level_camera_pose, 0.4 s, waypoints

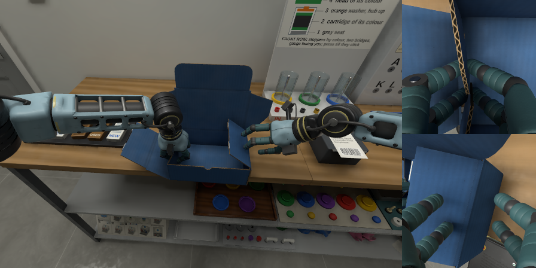R 155 409 385, -59 71 38, 80 57 18, 55, tips 18 -36 131, 19 36 131, -19 36 132, -19 -27 130. L -79 481 400, 1 97 23, 100 1 -8, 0, tips 20 3 129, 19 -9 130, -19 -6 129, -19 7 130. Base. Camera 1350, 0 70 72, 100 0 0
R539602346441571538580557518055t500500500i500500500m500500500r500500500 L480620350501597523600501492000t500500500i500500500m500500500r500500500 B500500500

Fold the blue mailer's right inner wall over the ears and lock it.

R531610346484584552598518501055r500488501 L480623350501598521600500492000t498478486i500534476m500528481r500468477
